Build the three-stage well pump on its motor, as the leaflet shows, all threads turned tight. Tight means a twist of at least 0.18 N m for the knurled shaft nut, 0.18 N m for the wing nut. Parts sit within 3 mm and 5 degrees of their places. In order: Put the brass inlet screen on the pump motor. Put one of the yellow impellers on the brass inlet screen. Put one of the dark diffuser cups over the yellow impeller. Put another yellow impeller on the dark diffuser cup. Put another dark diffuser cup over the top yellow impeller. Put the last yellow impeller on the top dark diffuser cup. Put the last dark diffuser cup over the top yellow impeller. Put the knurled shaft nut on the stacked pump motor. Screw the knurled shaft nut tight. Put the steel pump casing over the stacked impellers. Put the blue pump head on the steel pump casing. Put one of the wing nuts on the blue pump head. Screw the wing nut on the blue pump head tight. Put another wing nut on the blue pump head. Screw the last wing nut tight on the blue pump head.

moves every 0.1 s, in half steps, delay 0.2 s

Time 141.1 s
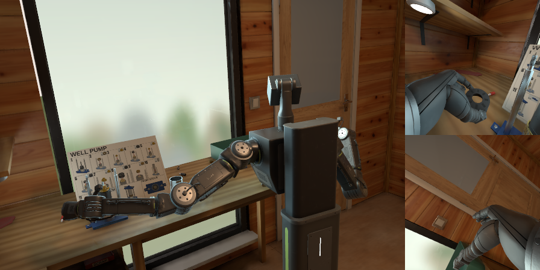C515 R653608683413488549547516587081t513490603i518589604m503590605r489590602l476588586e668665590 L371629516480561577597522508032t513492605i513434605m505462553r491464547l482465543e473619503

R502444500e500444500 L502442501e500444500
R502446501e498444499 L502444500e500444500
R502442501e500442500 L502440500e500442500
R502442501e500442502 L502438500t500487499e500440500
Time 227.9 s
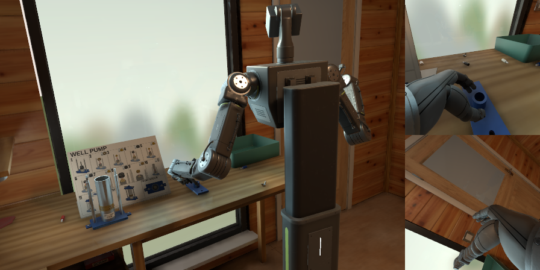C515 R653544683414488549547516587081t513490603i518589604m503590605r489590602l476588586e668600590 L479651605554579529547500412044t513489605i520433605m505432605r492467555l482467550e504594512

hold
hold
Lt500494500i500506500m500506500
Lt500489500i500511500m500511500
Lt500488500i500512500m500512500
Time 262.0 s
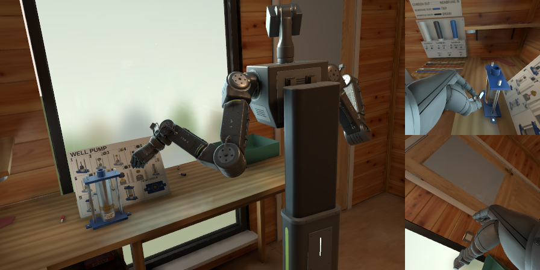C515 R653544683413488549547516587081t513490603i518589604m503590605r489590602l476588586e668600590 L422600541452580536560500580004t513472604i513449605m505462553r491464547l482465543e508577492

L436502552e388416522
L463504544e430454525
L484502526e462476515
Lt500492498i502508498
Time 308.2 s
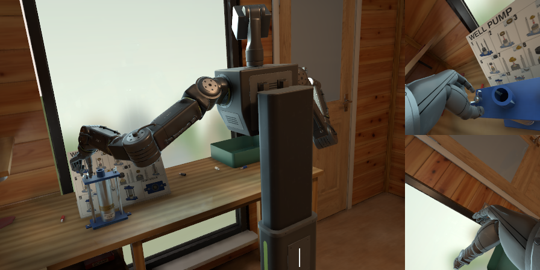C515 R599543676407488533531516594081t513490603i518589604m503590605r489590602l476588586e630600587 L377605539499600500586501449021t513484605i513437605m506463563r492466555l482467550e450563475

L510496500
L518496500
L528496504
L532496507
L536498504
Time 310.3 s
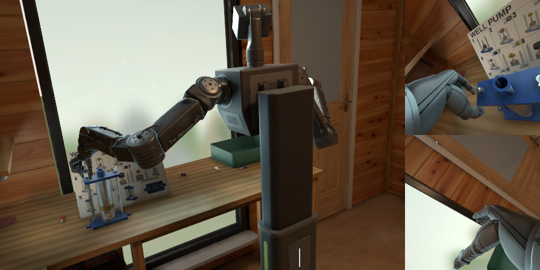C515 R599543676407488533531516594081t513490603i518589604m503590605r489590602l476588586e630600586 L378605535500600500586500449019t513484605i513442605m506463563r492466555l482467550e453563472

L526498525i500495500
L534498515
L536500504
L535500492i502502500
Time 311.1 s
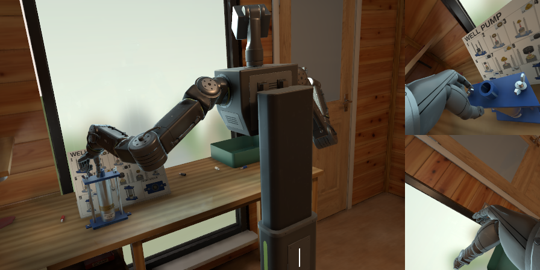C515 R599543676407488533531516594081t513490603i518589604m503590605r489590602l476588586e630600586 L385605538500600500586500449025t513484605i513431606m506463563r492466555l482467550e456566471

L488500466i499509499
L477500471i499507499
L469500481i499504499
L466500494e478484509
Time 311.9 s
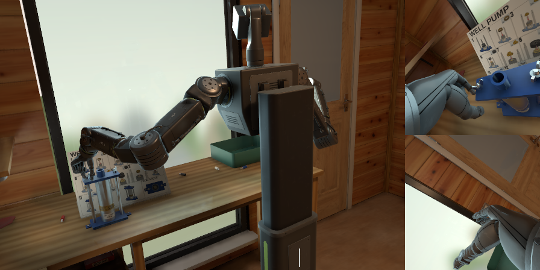C515 R600543676407488533531516594081t513490603i518589604m503590605r489590602l476588586e630599586 L379605533500600500586500448018t513484605i513444604m506463563r492466555l482467550e455564471

L500502535i499492501
L512500532i499492501
L523500528i499493500
L533498517
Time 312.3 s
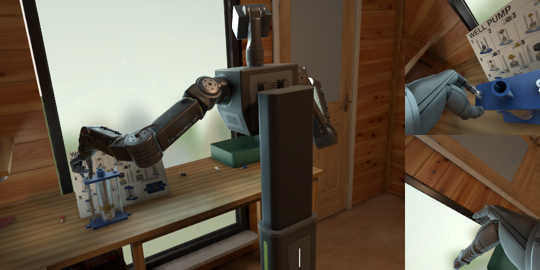C515 R599543676406488533531516594081t513490603i518589604m503590605r489590602l476588586e630599586 L378605538500600500586500449021t513484605i512438606m506463563r492466555l482467550e452563473

L536498506i501498500
L537498493i501501500
L533498484i502503500
L525498474i502506500
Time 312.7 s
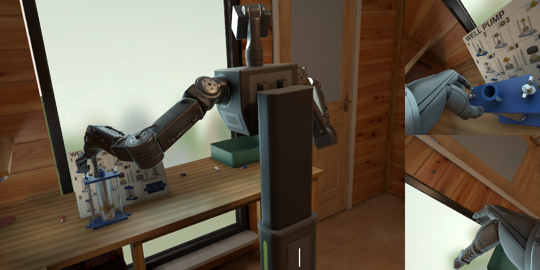C515 R599543676407488533531516594081t513490603i518589604m503590605r489590602l476588586e630599586 L382606540500600500586500449024t513484605i511431605m506463563r492466555l482467550e453564473

L515498468i502508500
L504500464i501509500
L491500463i500510499
L481500470i499509499
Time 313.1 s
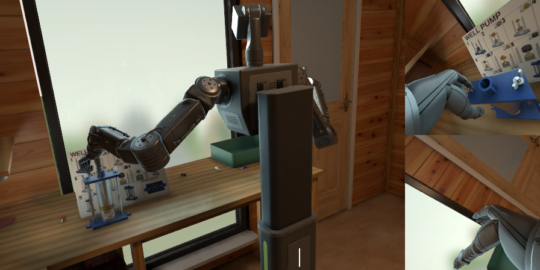C515 R599544676407488533531516594081t513490603i518589604m503590605r489590602l476588586e630599586 L386605536500600500586500448024t513484605i514433606m506463563r492466555l482467550e458566470

L470500478i499506499
L465500492
L464502502i499499500
L471502515i499497500e471484515
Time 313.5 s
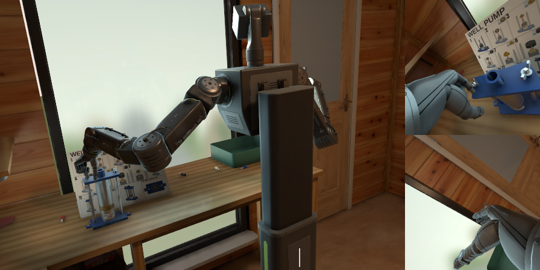C515 R600543676407488533531516594081t513490603i518589604m503590605r489590602l476588586e630599586 L383605532500600500586500448019t513484605i514443605m506463563r492466555l482467550e458565469

L477500524i498495501
L486502530i498493501
L498502533i498492501
L509500531i499492501
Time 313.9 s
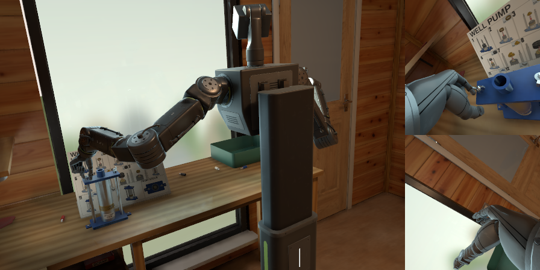C515 R599543676407488533531516594081t513490603i518589604m503590605r489590602l476588586e630599586 L378605535500600500586500449018t513484605i512443605m506463563r492466555l482467550e453563472

L519500526i500493500
L519498518i500495500
hold
hold
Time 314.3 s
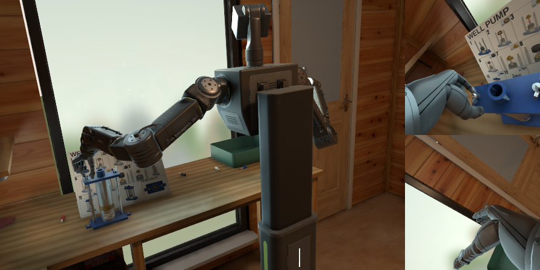C515 R599543676406488533531516594081t513490603i518589604m503590605r489590602l476588586e630599586 L380606539500600500586500449023t513484605i511434605m506463563r492466555l482467550e452563473

Li501501500
Li502502500
Li502503500
L506498501i502504500
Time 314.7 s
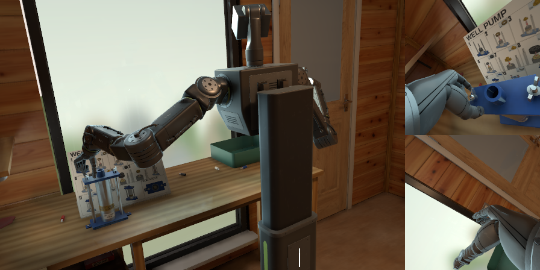C515 R599543676407488533531516594081t513490603i518589604m503590605r489590602l476588586e630599586 L380606540500600500586500449024t513484605i511433605m506463563r492466555l482467550e452563473

L515498503i501505500
L525498502i501505500
L530498495i501505500
L532500486i501505500
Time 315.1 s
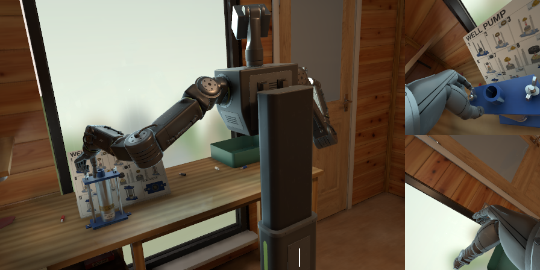C515 R599543676407488533531516594081t513490603i518589604m503590605r489590602l476588586e630599586 L382606540500600500586500449023t513484605i513435605m506463563r492466555l482467550e453563473

L526500478i501506500
L520500471
L508498465i500507500
L498498466i500506499
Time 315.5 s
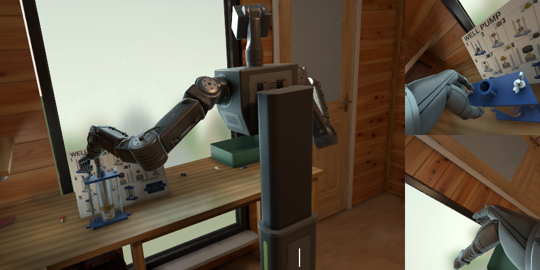C515 R599544676407488533531516594081t513490603i518589604m503590605r489590602l476588586e630599586 L386606538500600500586500449022t513484605i513436606m506463563r492466555l482467550e457565470

L486498468
L478500474i499502499
L470500484
L466500496i499498500
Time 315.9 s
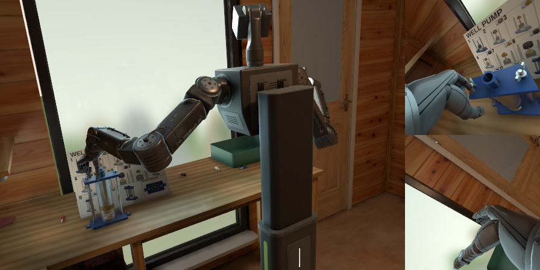C515 R599543676407488533531516594081t513490603i518589604m503590605r489590602l476588586e630599586 L384606533500600500586500448019t513484605i514442605m506463563r492466555l482467550e459565469

L469500507i499497500
L471502517i499496501e471484515
L479502523i499494501
L486502530i499493501
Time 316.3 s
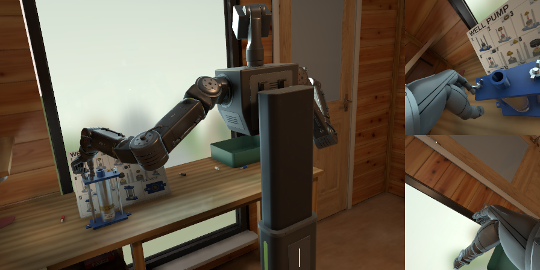C515 R600543676407488533531516594081t513490603i518589604m503590605r489590602l476588586e630599586 L379606533500600500586500449018t513484605i513443604m506463563r492466555l482467550e455564471

L499500531i499493501
L510500533i499493500
L521498528
L528498522i500496500
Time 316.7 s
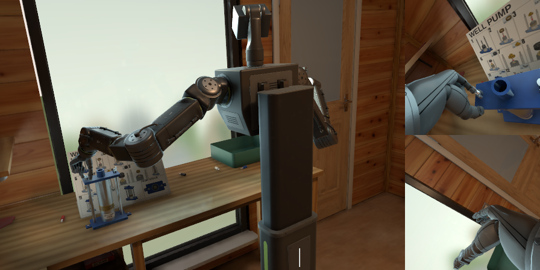C515 R599543676406488533531516594081t513490603i518589604m503590605r489590602l476588586e630599586 L378606537500600500586500449021t513484605i512437606m506463563r492466555l482467550e452562473

L529498512i500498500
L527498500i501501500
L523498495i501503500
L521498491i502505500
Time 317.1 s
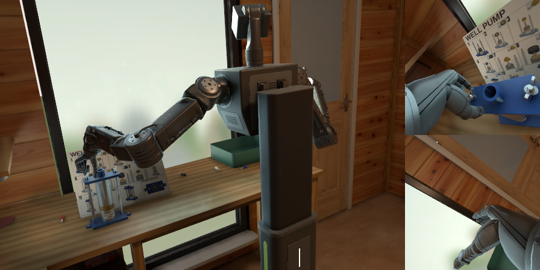C515 R599543676407488533531516594081t513490603i518589604m503590605r489590602l476588586e630599586 L382606540500600500586500449024t513484605i511432605m506463563r492466555l482467550e452563473

L520498487i502506500
L519498485i502508500
L516498482i501509500
L514498480i501511499
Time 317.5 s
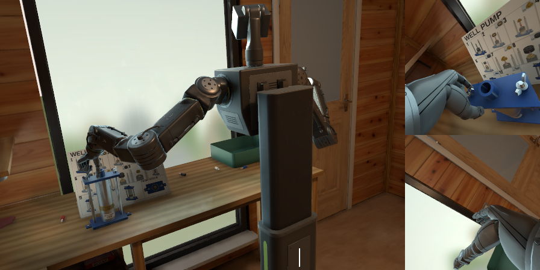C515 R599543676407488533531516594081t513490603i518589604m503590605r489590602l476588586e630599586 L384606539500600500586500449025t513484605i513431606m506463563r492466555l482467550e455564471

L513500474i500513499
L512500471i500516498
L507500468i500519498
L502500465i499521498
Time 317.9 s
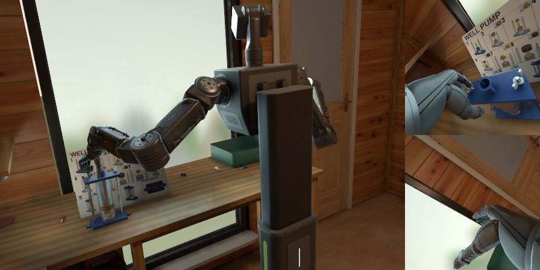C515 R599544677407488533531516594081t513490603i518589604m503590605r489590602l476588586e630599586 L386606537500600501585500448027t513484605i515427606m506463563r492466555l482467550e458565469

L501500467i498525497
Li497527496
Li496530495
Li496532494
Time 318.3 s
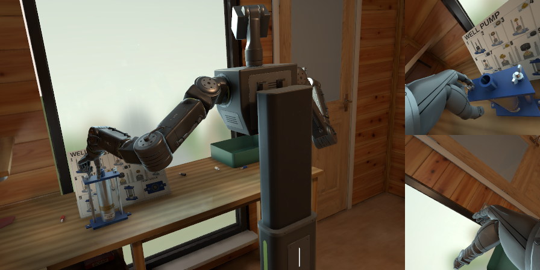C515 R600544677407488534532516594081t513490603i518589604m503590605r489590602l476588586e630600586 L386606535500600501585500447028t513484605i518425606m506463563r492466555l482467550e460566469

Li496534493
Li497536492
Li497537491
Li498539490
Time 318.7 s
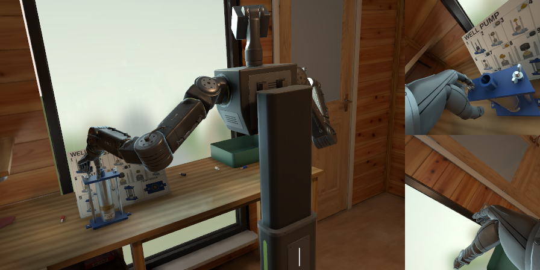C515 R599544677407488533531516594081t513490603i518589604m503590605r489590602l476588586e630600586 L386606535500600501584500446027t513484605i518426606m506463563r492466555l482467550e460566468

L504502483
L506500490
L507500494
L506500499
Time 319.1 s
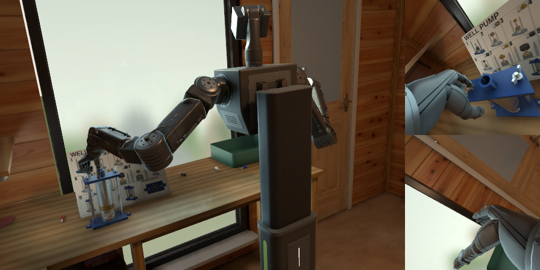C515 R599544678407488533531516594081t513490603i518589604m503590605r489590602l476588586e630600586 L386606536500600501584501446026t513484605i515429606m506463563r492466555l482467550e460566468

L502500501
L501500504i503534490e481490508
L497500505
L495498503
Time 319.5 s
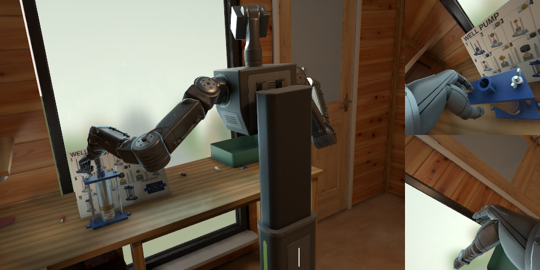C515 R599544677406488533531516594081t513490603i518589604m503590605r489590602l476588586e629600586 L386606538500600501585500447022t513484605i511436605m506463563r492466555l482467550e458565470

L496482499
L498458499i499501500
L503432503t500506500i495475508
L510412506t500511499i496465508
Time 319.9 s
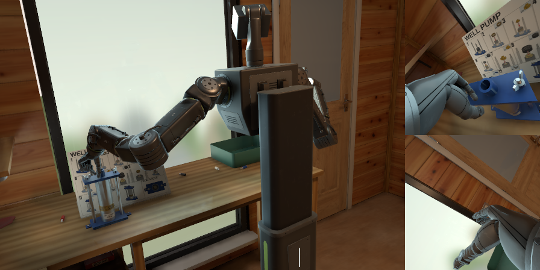C515 R599543676406488533531515594081t513490603i518589604m503590605r489590602l476588586e629600586 L385605538500600500586500449008t513484605i516464596m506463563r492466555l482467550e456564470

L534398504t500516499i497465504
L560394500t500518500i500473501
L592406497t500514500i501483500e525488474
L612422494e533482466
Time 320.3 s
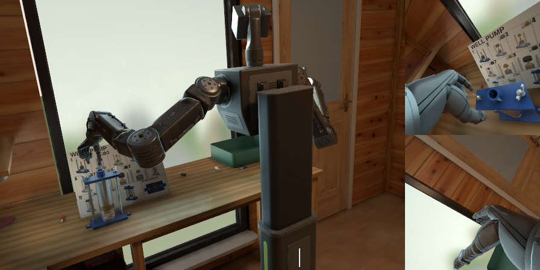C515 R599544676406488533531516594081t513490603i518589604m503590605r489590602l476588586e630600586 L389589539500600500586500449044t513499605i511422606m506463563r492466555l482467550e455562470

L620450497e543486463
L616476497e547490464
L592502499e543496472
L562520500
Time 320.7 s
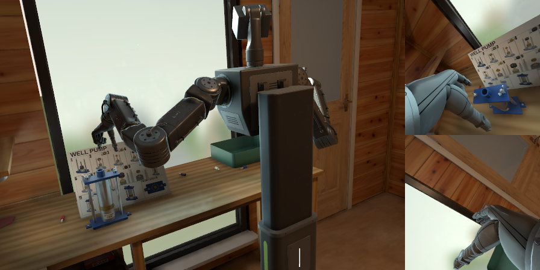C515 R599543676407488533531516594081t513490603i518589604m503590605r489590602l476588586e630600586 L407579539499600500586501449056t513507604i513414605m506463563r492466555l482467550e462560464

L533520501
L515514501
hold
hold
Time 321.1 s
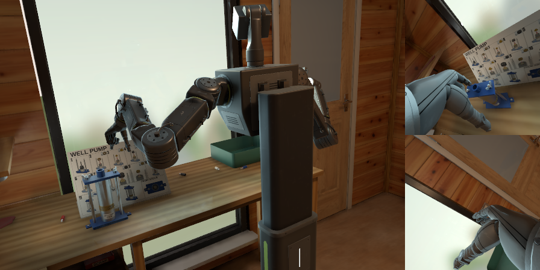C515 R599543676407488533531516594081t513490603i518589604m503590605r489590602l476588586e630600587 L415581539500600500586500449056t513507604i513414605m506463563r492466555l482467550e466561462

L502500500
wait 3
L500500498
hold
hold
L500500500
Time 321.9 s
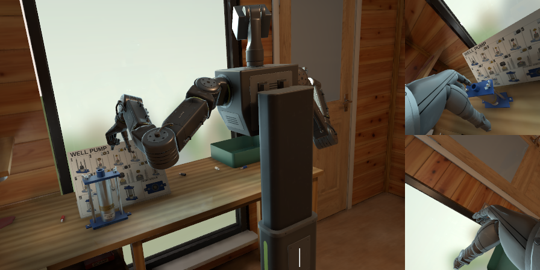C515 R599543676407488533531516594081t513490603i518589604m503590605r489590602l476588586e630600587 L415581539500600500586500449056t513507604i513414605m506463563r492466555l482467550e466561462

hold
hold
hold
hold
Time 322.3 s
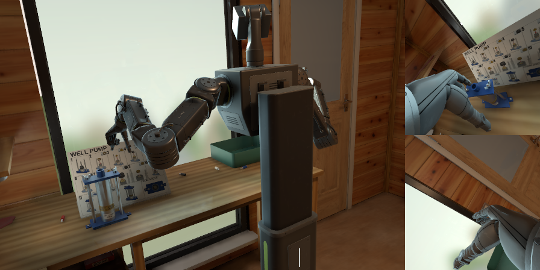C515 R599543676407488533531516594081t513490603i518589604m503590605r489590602l476588586e630600587 L415582539500600500586500449056t513507604i513414605m506463563r492466555l482467550e466561462

hold
hold
hold
hold
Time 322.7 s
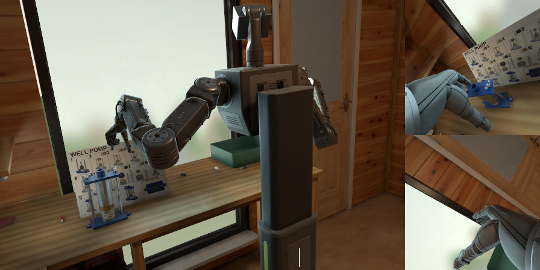C515 R599543676407488533531516594081t513490603i518589604m503590605r489590602l476588586e630600587 L415582539500600500586500449056t513507604i513414605m506463563r492466555l482467550e466561462

done
